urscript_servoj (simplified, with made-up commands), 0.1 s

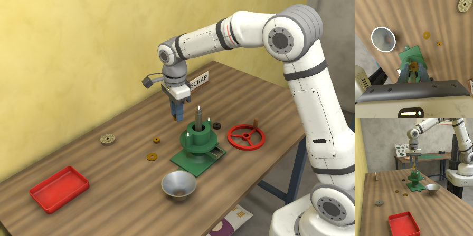R joints 70 23 96 0 62 -70, 241 -497 1035, -1 1 -100, 0 -100 -1, 25. Torso joints 481. Base. Camera 644 321 1709, -35 -72 -60, -88 46 -3
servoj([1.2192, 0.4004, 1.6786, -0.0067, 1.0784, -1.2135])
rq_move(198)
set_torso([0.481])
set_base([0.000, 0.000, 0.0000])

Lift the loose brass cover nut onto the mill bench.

servoj([1.1644, 0.4671, 1.7009, 0.0009, 0.9817, -0.7005])
rq_move(255)
set_base([0.000, 0.000, -0.0002])
